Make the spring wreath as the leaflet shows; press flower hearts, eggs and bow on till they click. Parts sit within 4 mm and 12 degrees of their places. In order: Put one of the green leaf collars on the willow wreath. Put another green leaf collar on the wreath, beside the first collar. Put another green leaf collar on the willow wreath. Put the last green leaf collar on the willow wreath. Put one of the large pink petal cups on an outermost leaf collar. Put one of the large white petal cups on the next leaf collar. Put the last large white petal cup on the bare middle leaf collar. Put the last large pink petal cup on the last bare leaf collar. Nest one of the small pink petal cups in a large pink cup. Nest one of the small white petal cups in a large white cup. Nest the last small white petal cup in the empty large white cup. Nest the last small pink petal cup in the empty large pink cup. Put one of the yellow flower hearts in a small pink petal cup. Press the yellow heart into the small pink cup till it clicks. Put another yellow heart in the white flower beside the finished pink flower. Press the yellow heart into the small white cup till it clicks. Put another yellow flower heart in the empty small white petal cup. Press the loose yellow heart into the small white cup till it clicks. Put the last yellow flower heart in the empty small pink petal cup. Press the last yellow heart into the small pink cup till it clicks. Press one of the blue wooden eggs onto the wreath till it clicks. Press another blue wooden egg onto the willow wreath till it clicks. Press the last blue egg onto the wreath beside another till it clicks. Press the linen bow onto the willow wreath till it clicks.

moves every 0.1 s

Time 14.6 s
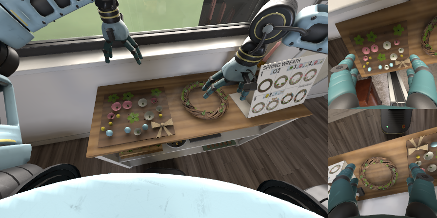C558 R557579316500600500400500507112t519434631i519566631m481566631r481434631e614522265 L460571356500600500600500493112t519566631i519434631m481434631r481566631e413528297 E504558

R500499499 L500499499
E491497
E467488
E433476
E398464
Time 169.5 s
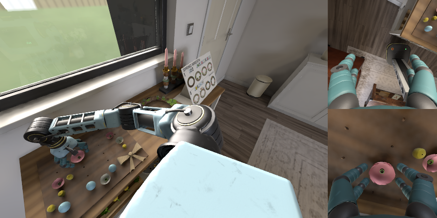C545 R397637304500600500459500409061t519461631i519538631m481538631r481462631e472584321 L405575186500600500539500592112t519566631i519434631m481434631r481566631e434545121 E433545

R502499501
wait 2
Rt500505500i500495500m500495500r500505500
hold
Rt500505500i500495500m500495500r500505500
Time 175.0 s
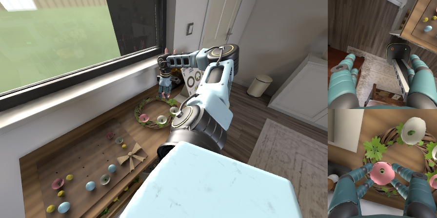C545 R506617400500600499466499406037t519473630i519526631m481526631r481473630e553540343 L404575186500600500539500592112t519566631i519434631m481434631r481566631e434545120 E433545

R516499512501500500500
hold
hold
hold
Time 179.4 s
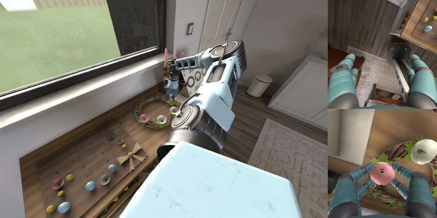C545 R517622400500600500466500406037t519474630i519527631m481526630r481473630e555538341 L404575186500600500539500592112t519566631i519434631m481434631r481566631e434545120 E433545

hold
R500502499
hold
hold
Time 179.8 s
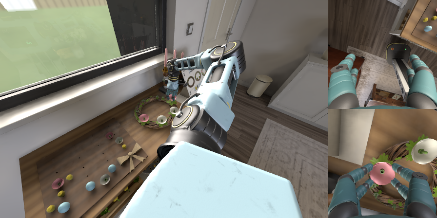C545 R517623400500600500466500406037t519474630i519527631m481526630r481473630e555538341 L404575186500600500539500592112t519566631i519434631m481434631r481566631e434545120 E433545

hold
hold
R501506499
R501511499
R501514499
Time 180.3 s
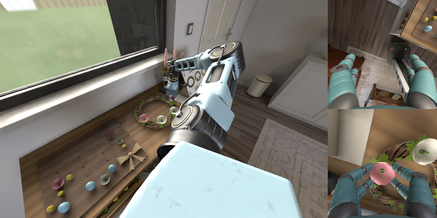C545 R517625400500600500466500406037t519474630i519527631m481526630r481473630e555539342 L404575186500600500539500592112t519566631i519434631m481434631r481566631e434545121 E433545

R500512499
R500508499
hold
hold
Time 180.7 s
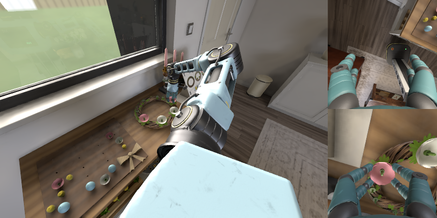C545 R517628400500600500466500406037t519474630i519527631m481526630r481473630e554540342 L404575186500600500539500592112t519566631i519434631m481434631r481566631e434545120 E433545

hold
Rt500503500i500494499m500495499r500506499
Rt500501500i500501500m500501500r500501500
Rt500498500i500502500m500502500r500498500
Rt500496500i500504500m500504500r500496500
Rt500496500i500504500m500504500r500496500
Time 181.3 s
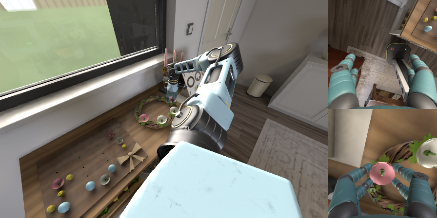C545 R517628400500600500466500406042t519471631i519529631m481528630r481471630e554540342 L404575186500600500539500592112t519566631i519434631m481434631r481566631e434545121 E433545

hold
Rr500498500
Rt500499500
R501498499t500499500i500501500m500502500
R501497499e503503499
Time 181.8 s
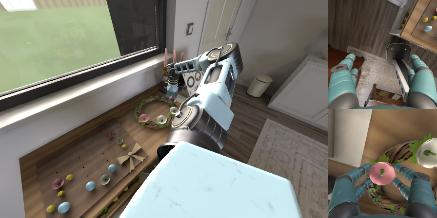C545 R517628400500600500466500406047t519468631i519532631m481531630r481468630e554540342 L404575186500600500539500592112t519566631i519434631m481434631r481566631e434545120 E433545

R501491499m500502501r500499501
R501480499
R496466495500498500500t500499500i500501500
R488454487500495500500
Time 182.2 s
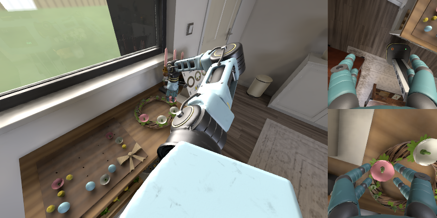C545 R517623400500600500466500406048t519468631i519532631m481533631r481467631e556539341 L404575186500600500539500592112t519566631i519434631m481434631r481566631e434545120 E433545

R476454475500492500500
R464465462500489500500
R454480452500487500500
R448491447500486500500
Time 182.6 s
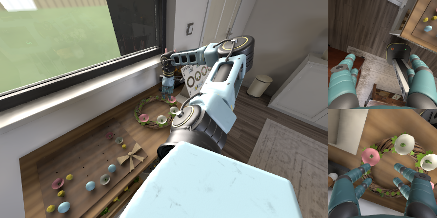C545 R507611391500600501476501403049t519467631i519533631m481533631r481467631e558533338 L404575186500600500539500592112t519566631i519434631m481434631r481566631e433545121 E433545

R445498444499486500500
R445501444499487501500e490511510
R445502443499487501500
R445502443499486501500
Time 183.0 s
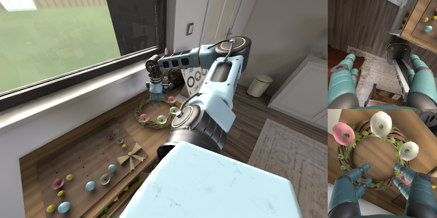C545 R490611374500600501490501400049t519467631i519533631m481533631r481467631e555535340 L404575186500600500539500592112t519566631i519434631m481434631r481566631e434545121 E433545

R445502443499486501500
R445502444499486501500
R445502444500487501500
R445501444500487501500
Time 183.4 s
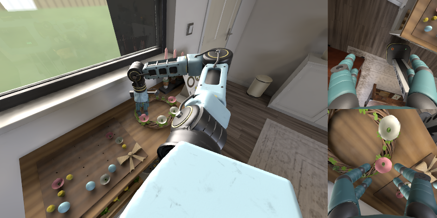C545 R472612356501600500505500400049t519467631i519533631m481533631r481467631e547546347 L404575186500600500539500592112t519566631i519434631m481434631r481566631e434545121 E433545

R445501444500487501500
R445501444499487501500e438564509
R445502444499486500500e432559502
R445502444500486500500
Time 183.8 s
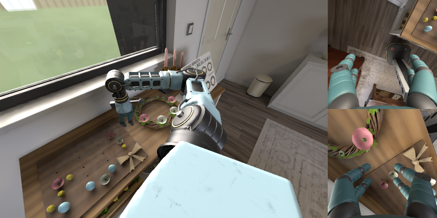C545 R455613339500600500520500402049t519467631i519533631m481533631r481467631e530566351 L404575186500600500539500592112t519566631i519434631m481434631r481566631e434545120 E433545

R445504444500486500500
R446506444500487501500e429527485
R446508444500487501500e431513483
R446510444500486501500e435504481
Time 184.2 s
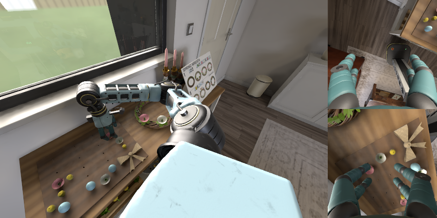C545 R437614322501600500534499406049t519467631i519533631m481533631r481467631e507577347 L405575186500600500539500592112t519566631i519434631m481434631r481566631e434545121 E433545

R446512445500486501500e436503475
R447513445500486501500
R447514446500487502500
R447515446500487502500
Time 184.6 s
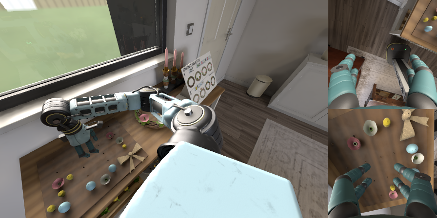C545 R420618305501600500548499412049t519467631i519533631m481533631r481467631e487578338 L405575186500600500539500592112t519566631i519434631m481434631r481566631e434545121 E433545

R447515446500487502500
R447515446500486501500
R450514449500487501500
R454514453500489502500
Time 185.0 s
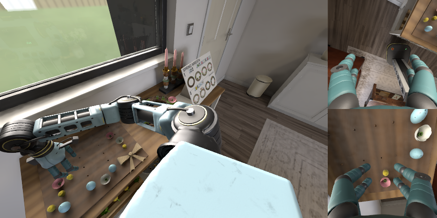C545 R403623288502600500560499420049t519467631i519533631m481533631r481467631e470577322 L405575186500600500539500592112t519566631i519434631m481434631r481566631e434545121 E433545

R463511461500492502500
R472509471
R482506482
hold
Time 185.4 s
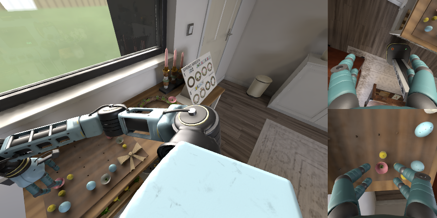C545 R392626277501600501566500425049t519467631i519533631m481533631r481467631e461575309 L405575186500600500539500592112t519566631i519434631m481434631r481566631e435545121 E433545

hold
R500500500
hold
hold
hold
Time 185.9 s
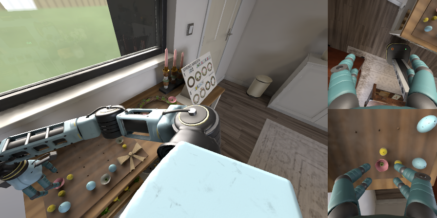C545 R391627276500600501566500425049t519467631i519533631m481533631r481467631e461575308 L405575186500600500539500592112t519566631i519434631m481434631r481566631e434545121 E433545

hold
R502500502
R502500503
hold
hold
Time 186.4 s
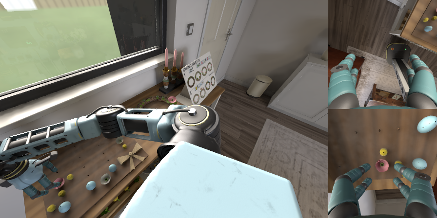C545 R391627276500600500566500425049t519467631i519533631m481533631r481467631e461575308 L405575186500600500539500592112t519566631i519434631m481434631r481566631e434545121 E433545

hold
R502508501t500505501i500495501m500495500r500505500
R501516501
R501524501t500505500i500495500m500495500r500505500
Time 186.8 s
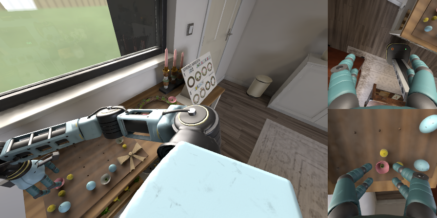C545 R391630276500600501566500424042t519471631i519529631m481530631r481471631e461576308 L405575186500600500539500592112t519566631i519434631m481434631r481566631e434545121 E433545

R501526500i500496499m500495499r500505499
R502524500t500506498i500491498m500490498r500510498
R502518500t500501500i500499500m500499500r500501500
Rt500499500
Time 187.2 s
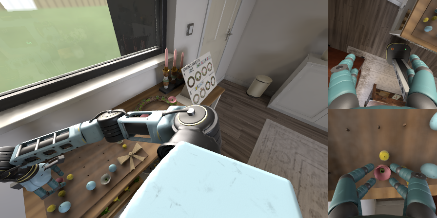C545 R391637276500600500566500424033t519475630i519524630m481524630r481476630e462579307 L405575186500600500539500592112t519566631i519434631m481434631r481566631e435545121 E433545

R501505500r500496501
hold
hold
Ri500501500
R502499501
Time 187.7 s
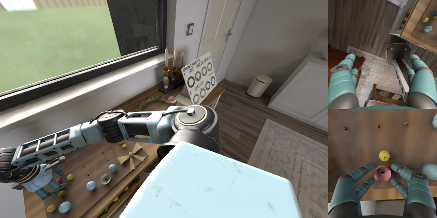C545 R391638276500600500566500424037t519473631i519527631m481527631r481473631e462579306 L405575186500600500539500592112t519566631i519434631m481434631r481566631e435545121 E433545

hold
hold
hold
Rt500504500i500495500m500495500r500505500
hold
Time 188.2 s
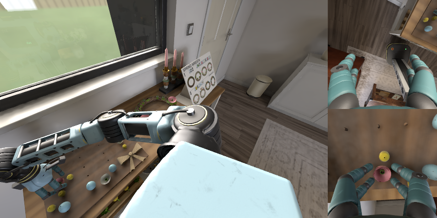C545 R391638276500600500566500424037t519473631i519526631m481526631r481474631e462579307 L405575186500600500539500592112t519566631i519434631m481434631r481566631e434545121 E433545

Rt500504500m500495500r500505500
Rt500504500i500495500m500495500r500505500
Rt500504500i500495500m500495500r500505500
Rt500504500m500495500r500505500
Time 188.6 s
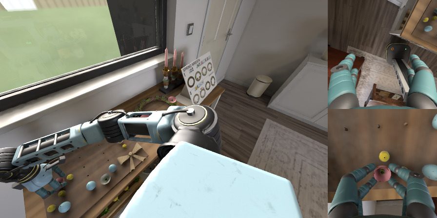C545 R391638276500600500566500424025t519479631i519520631m481520631r481480631e462579307 L405575186500600500539500592112t519566631i519434631m481434631r481566631e435545121 E433545

Rt500504500i500495500m500495500r500505500
Rt500504500i500501500m500495500r500501500
Rt500500501i500499500m500499500r500501500
Rt500502499i500494498m500495498r500507498
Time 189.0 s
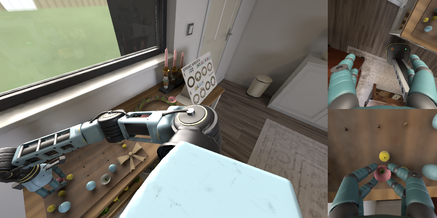C545 R391638276500600500566500424021t519482631i519519631m481517632r481482632e462579307 L405575186500600500539500592112t519566631i519434631m481434631r481566631e434545121 E433545

Rt500505498i500488496m500490496r500512496
Rt500508497i500486495m500487495r500514495
R501496500m500489496
R501490500i500489496
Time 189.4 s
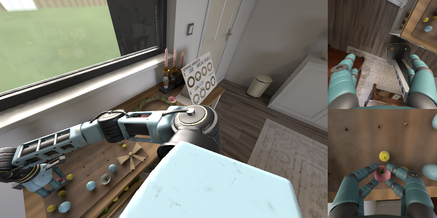C545 R391638276500600500566500424015t519484630i519515630m481514630r481485631e462579307 L405575186500600500539500592112t519566631i519434631m481434631r481566631e434545121 E433545

R501479500t499505498r500513495
R501468501
R502463501r500512495
R502465501
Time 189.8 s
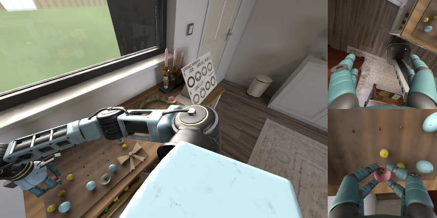C545 R391630276500600500566500424015t519484630i519515630m481514630r481485631e461576308 L405575186500600500539500592112t519566631i519434631m481434631r481566631e435545121 E433545

R502474501
hold
hold
hold
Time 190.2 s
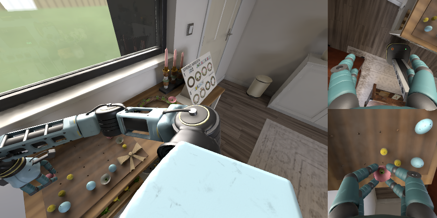C545 R391624276500600500565500424014t519485630i519515630m481514630r481485631e461574309 L405575186500600500539500592112t519566631i519434631m481434631r481566631e434545121 E433545

hold
R509497507500501500500
R517494516500502500500
R530490530499503500500
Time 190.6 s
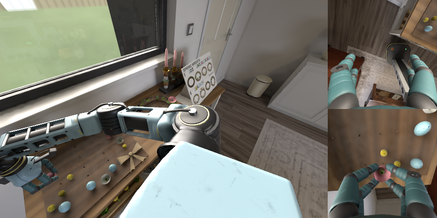C545 R393623278500600501565500424014t519485629i519515630m481513630r481485631e462574312 L405575186500600500539500592112t519566631i519434631m481434631r481566631e435545121 E433545

R539487541499504500500
R547486548499505500500
R550486551500505499500e543507549
R552490552500505499500
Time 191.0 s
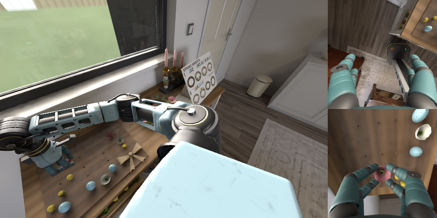C545 R405619291499600500561500421014t519485629i519515630m481513630r481485631e473576327 L405575186500600500539500592112t519566631i519434631m481434631r481566631e434545121 E433545

R552493553500505499500
R553496554500505499500
R553498554500505499500
R553499554500505498500
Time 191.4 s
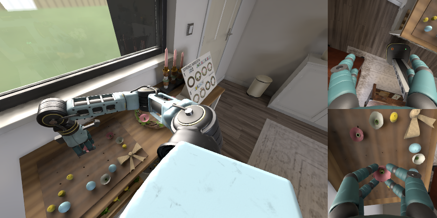C545 R421617307499600500557501418014t519485629i519515630m481513630r481485631e490577341 L405575186500600500539500592112t519566631i519434631m481434631r481566631e434545121 E433545

R553500554500505498500
R553500554500505498500
R553500554500505499500
R553499553500505499500m500493497r500512495
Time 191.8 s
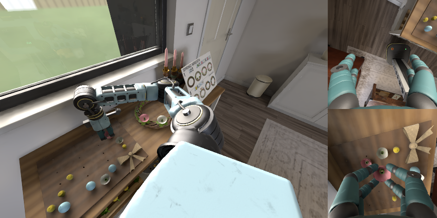C545 R437617324499600500552500415014t519485629i519515630m481512630r481485631e510573349 L405575186500600500539500592112t519566631i519434631m481434631r481566631e434545120 E433545

R552499553500505499500
R552499553501505499500
R551500552501505499500
R547499547501505500500
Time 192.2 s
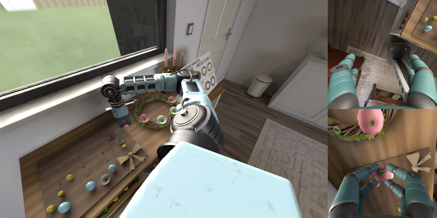C545 R453617341500600500548500412014t519485629i519515630m481512629r481485630e529564351 L404575186500600500539500592112t519566631i519434631m481434631r481566631e434545120 E433545

R541499541500504500500
R532499532
R523499523
R514499513
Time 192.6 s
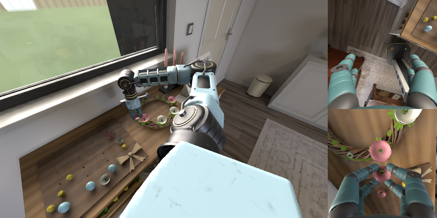C545 R464617352499600499545500411014t519485629i519515630m481511629r481485630e541555350 L404575186500600500539500592112t519566631i519434631m481434631r481566631e434545120 E433545

hold
hold
Rt500503499m500495498
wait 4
R500500499
hold
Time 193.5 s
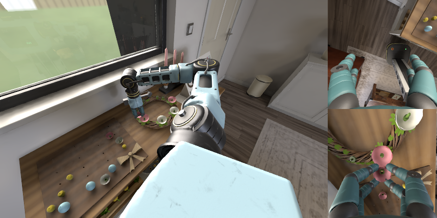C545 R466617354500600500545500410013t519486629i519515630m481511629r481486630e542553349 L404575186500600500539500592112t519566631i519434631m481434631r481566631e434545120 E433545

hold
R501499499
Rm500496499
R501499499
Ri500489496
R505501502
R513503506
